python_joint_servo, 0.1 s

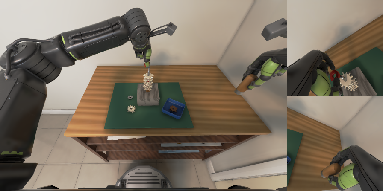R joints 133 82 -97 129 -98 100 -114, 370 -360 1110, 0 1 -100, 91 -41 0, 19, tips 14 28 124, 24 65 126, 5 60 124, -10 43 56, -22 42 51. L joints 99 16 -82 87 65 -83 74, 555 -24 1059, 0 -13 -99, -100 0 0, 11, tips 17 -28 107, 18 -64 107, 6 -44 67, -10 -41 59, -21 -41 53. Torso joints 382. Base. Head 0 49. Camera 100 -2 1348, 66 0 -75, 0 -100 0
right.servo_j([2.314, 1.429, -1.687, 2.246, -1.711, 1.747, -1.995])
right.gripper.move(0.019)
right.move_thumb(0.014, 0.028, 0.124)
right.move_index(0.024, 0.065, 0.126)
right.move_middle(0.005, 0.060, 0.124)
right.move_ring(-0.010, 0.043, 0.056)
right.move_little(-0.022, 0.042, 0.051)
left.servo_j([1.732, 0.276, -1.427, 1.525, 1.138, -1.450, 1.296])
left.gripper.move(0.011)
left.move_thumb(0.017, -0.028, 0.107)
left.move_index(0.018, -0.064, 0.107)
left.move_middle(0.006, -0.044, 0.067)
left.move_ring(-0.010, -0.041, 0.059)
left.move_little(-0.021, -0.041, 0.053)
torso.move(0.382)
base.move(0.000, 0.000, 0.000)
head.move(-0.002, 0.849)

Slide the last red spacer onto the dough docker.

right.servo_j([2.311, 1.431, -1.688, 2.249, -1.714, 1.744, -1.993])
right.gripper.move(0.004)
right.move_thumb(0.018, 0.049, 0.117)
right.move_index(0.021, 0.047, 0.119)
right.move_middle(0.005, 0.054, 0.121)
right.move_little(-0.022, 0.042, 0.050)
left.servo_j([1.718, 0.265, -1.456, 1.527, 1.121, -1.424, 1.321])
left.gripper.move(0.000)
left.move_thumb(0.017, -0.031, 0.106)
left.move_index(0.018, -0.062, 0.106)
left.move_middle(0.006, -0.044, 0.066)
left.move_little(-0.021, -0.040, 0.054)
torso.move(0.384)
head.move(0.000, 0.847)
